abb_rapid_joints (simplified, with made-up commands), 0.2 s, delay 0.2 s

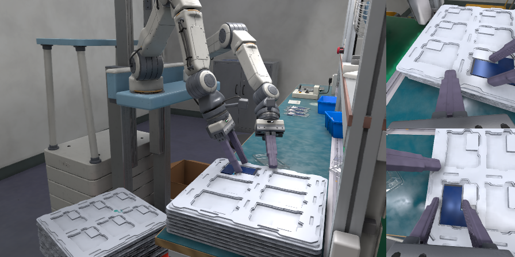R joints 29 40 115 80 21 70, 735 -339 825, 46 14 -88, 12 -99 -10, 47. L joints -35 65 72 98 20 63, 810 -288 826, 36 -67 -64, -88 -47 -1, 0. Torso joints 659. Camera 1024 -1075 1153, -50 82 -28, 85 52 2
T_ROB_R: MoveAbsJ [28.8,40.0,115.3,79.9,20.6,70.4], v10, fine, tool0;
T_ROB_R: g_MoveTo 47.0;
T_ROB_L: MoveAbsJ [-35.0,64.7,71.5,97.7,20.2,63.5], v10, fine, tool0;
T_ROB_L: g_MoveTo 0.0;
Set_torso [659.4];

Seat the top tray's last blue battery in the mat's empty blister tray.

T_ROB_R: MoveAbsJ [27.6,38.5,116.6,78.0,17.8,72.8], v40, fine, tool0;
T_ROB_L: MoveAbsJ [-35.1,65.5,71.2,95.8,19.7,65.3], v50, fine, tool0;
